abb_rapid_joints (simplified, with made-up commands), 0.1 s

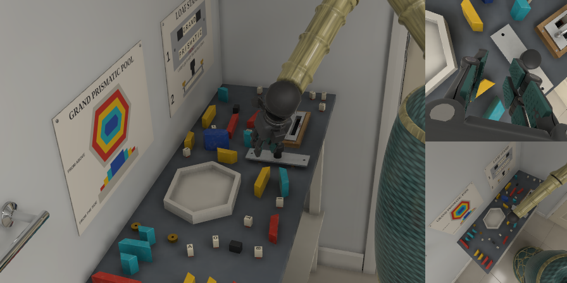R joints 128 20 60 131 -95 -76 -48, 576 -14 957, 45 -23 -86, -45 -89 1, 34. Torso joints 562. Base. Camera -259 1017 1791, 60 -60 -52, -73 -68 -5
MoveAbsJ [128.2,20.4,60.0,131.0,-95.2,-76.5,-48.0], v10, fine, tool0;
g_MoveTo 34.5;
Set_torso [562.1];
Set_base [0.0,0.0,0.0];

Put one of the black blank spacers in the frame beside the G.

MoveAbsJ [127.2,15.3,64.0,131.6,-96.7,-74.3,-50.4], v400, fine, tool0;
